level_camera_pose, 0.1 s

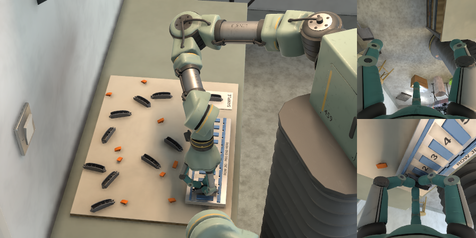R 57 1241 964, 3 99 -16, 99 -5 -10, 12, tips 0 -12 130, 14 5 133, -14 6 133. L 49 1007 496, 0 100 0, -31 0 95, 142, tips 0 82 147, 71 -41 147, -71 -41 147. Base. Camera 2113, -1 71 70, 100 1 0
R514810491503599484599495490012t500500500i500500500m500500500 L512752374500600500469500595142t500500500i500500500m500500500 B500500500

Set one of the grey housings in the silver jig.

R514811491505599485599493486000i492499496m508498496
